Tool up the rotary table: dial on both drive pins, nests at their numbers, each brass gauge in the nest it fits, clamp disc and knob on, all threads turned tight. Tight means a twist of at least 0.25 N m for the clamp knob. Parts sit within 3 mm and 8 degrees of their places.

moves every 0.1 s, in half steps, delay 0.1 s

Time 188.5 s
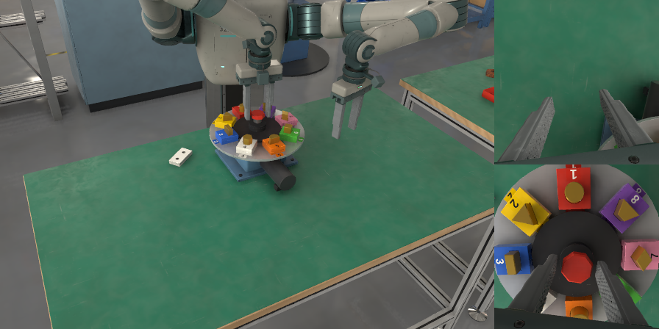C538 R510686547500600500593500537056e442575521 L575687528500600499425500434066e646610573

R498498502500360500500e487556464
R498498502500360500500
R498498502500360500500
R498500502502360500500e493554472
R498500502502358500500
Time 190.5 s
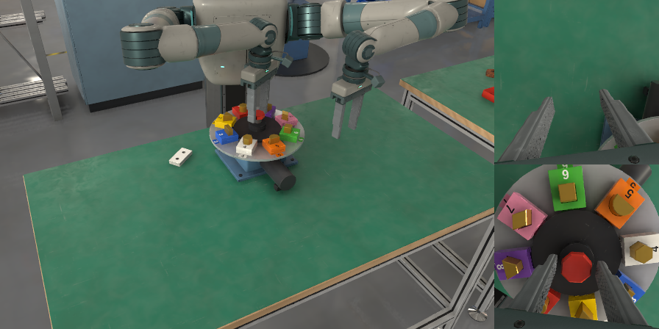C538 R511686547500600500447500415056e438611504 L575687528500600499425500434066e646610573

R496498502498502500460
R496498502500510500460
R496498500500534500500
R496498500500560500500e498480506
R496498500500594500500
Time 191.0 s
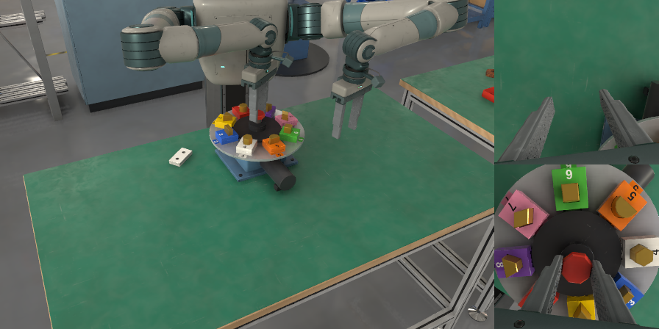C538 R511686547500600500445500416040e438611504 L575687528500600499425500434066e646610573

R496498502500618500500
R496498502500632500500e496466510
R496498502498638500500
R496498502500640500500
R496498502500642502500e500458514
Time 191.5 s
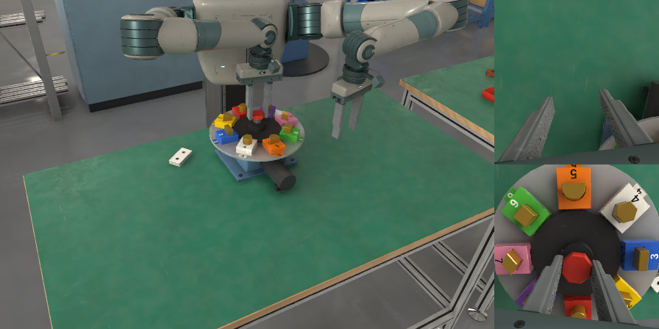C538 R511686547500600500402500481040e438604506 L575687528500600500425500434066e646610573

R496498502500642502500
R496498502500642502500
R496498502500640502500e503456518
R496498502500640502500
R496498502500640502500
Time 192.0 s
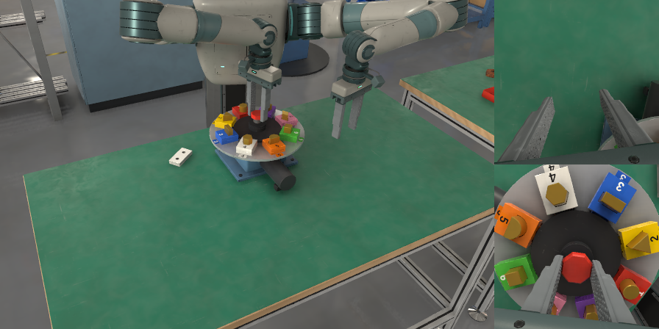C538 R511686547500600500433500574040e438596509 L575687528500600500425500434066e646609573

R496498502500640502500e507454522
R496498502500640502500
R496498502500640502500
R496498502500640502500e511450530
R496498502500638502500
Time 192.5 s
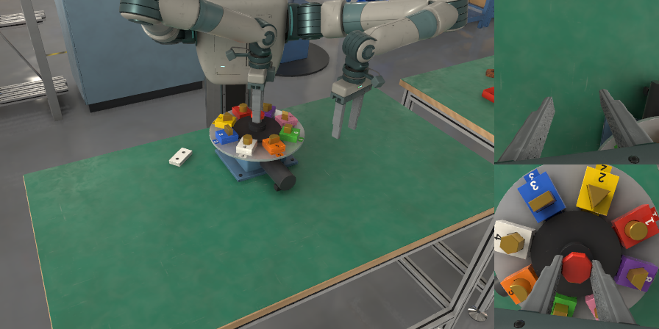C538 R511686547501600500528500596040e440586514 L575687528500600500425500434066e646609573

R496498502500638500500
R496498500500640500500e517448535
R498498500500640500500
R498498500500640500500e524442545
R498498500500640500500
